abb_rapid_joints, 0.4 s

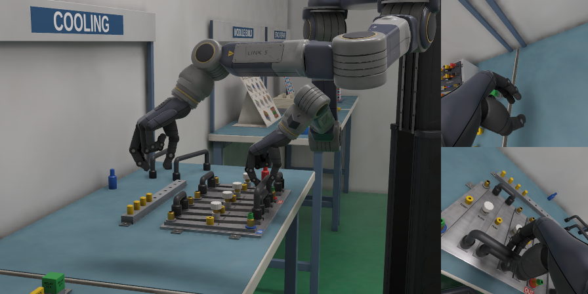R joints -87 4 27 108 -42 -106 75, 324 -17 92, 0 -1 -100, 87 -50 1, 11, tips 15 33 124, 24 59 125, 6 59 125, -10 40 60, -21 39 54. L joints 40 78 -90 81 51 -61 48, 623 187 197, 0 0 -100, -100 1 0, 26, tips 15 -26 124, 24 -67 126, 7 -68 126, -9 -40 65, -22 -38 59. Torso joints 671. Base. Camera 788 1361 440, -24 -95 -18, -97 25 0
T_ROB_R: MoveAbsJ [-86.5,4.4,27.4,107.6,-41.5,-106.1,75.1], vmax, fine, tool0;
T_ROB_R: g_MoveTo 11.4;
T_ROB_R: Set_thumb [15.0,32.5,123.6];
T_ROB_R: Set_index [24.0,58.8,125.3];
T_ROB_R: Set_middle [5.9,59.1,125.0];
T_ROB_R: Set_ring [-9.6,39.6,59.9];
T_ROB_R: Set_little [-20.9,39.1,54.2];
T_ROB_L: MoveAbsJ [40.0,78.3,-89.8,81.0,51.4,-61.3,48.1], vmax, fine, tool0;
T_ROB_L: g_MoveTo 26.4;
T_ROB_L: Set_thumb [15.1,-25.9,124.4];
T_ROB_L: Set_index [24.0,-67.0,125.7];
T_ROB_L: Set_middle [6.8,-67.5,125.5];
T_ROB_L: Set_ring [-9.5,-39.9,65.4];
T_ROB_L: Set_little [-21.5,-38.5,59.2];
Set_torso [670.9];
Set_base [0.0,0.0,0.0];

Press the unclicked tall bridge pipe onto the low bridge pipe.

T_ROB_R: MoveAbsJ [-86.5,4.6,27.4,107.9,-41.7,-106.3,74.8], vmax, fine, tool0;
T_ROB_R: g_MoveTo 12.9;
T_ROB_R: Set_thumb [15.0,31.3,123.8];
T_ROB_R: Set_index [24.0,60.9,125.4];
T_ROB_R: Set_middle [5.9,60.2,125.2];
T_ROB_R: Set_ring [-9.5,39.8,59.5];
T_ROB_R: Set_little [-21.1,39.4,54.0];
T_ROB_L: MoveAbsJ [40.0,78.2,-89.9,81.0,51.3,-61.3,48.1], vmax, fine, tool0;
T_ROB_L: Set_thumb [15.3,-26.7,124.4];
T_ROB_L: Set_middle [6.8,-67.6,125.5];
T_ROB_L: Set_ring [-9.5,-39.9,65.2];
T_ROB_L: Set_little [-21.2,-38.4,58.7];
